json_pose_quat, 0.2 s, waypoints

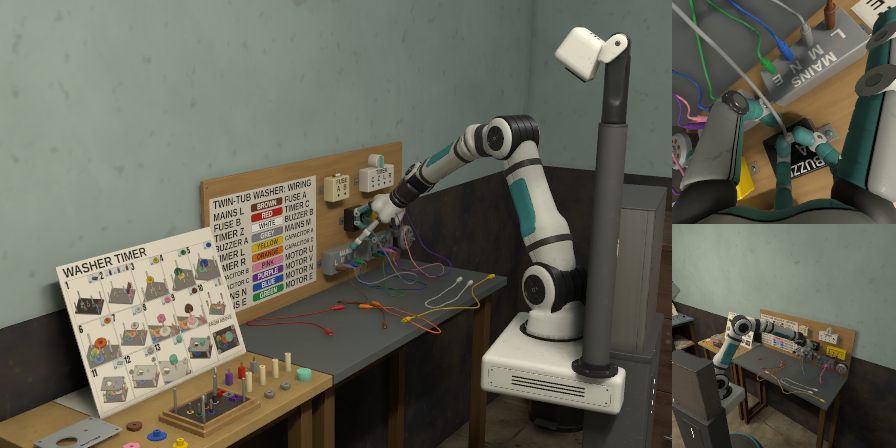R 676 -355 159, 71 -12 -69, 68 -12 72, 20, tips 0 -19 133, 113 -37 129, 11 13 132, -10 14 132, -113 -37 129. Base. Camera -269 1810 721, 42 -88 -22, -90 -43 0
{"arm": {"position": [0.676, -0.355, 0.159], "rotation": [0.299, 0.703, 0.594, 0.252], "gripper": 0.020, "thumb": [0.000, -0.019, 0.133], "index": [0.113, -0.037, 0.129], "middle": [0.011, 0.013, 0.132], "ring": [-0.010, 0.014, 0.132], "little": [-0.113, -0.037, 0.129]}, "base": [0.000, 0.000, 0.000]}

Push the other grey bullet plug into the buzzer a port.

{"arm": {"position": [0.675, -0.355, 0.157], "rotation": [0.300, 0.703, 0.593, 0.252], "gripper": 0.056, "thumb": [0.000, -0.029, 0.132], "index": [0.113, -0.037, 0.130], "middle": [0.000, 0.044, 0.129], "ring": [0.000, 0.042, 0.129], "little": [-0.114, -0.037, 0.129]}, "base": [0.000, 0.001, 0.000]}
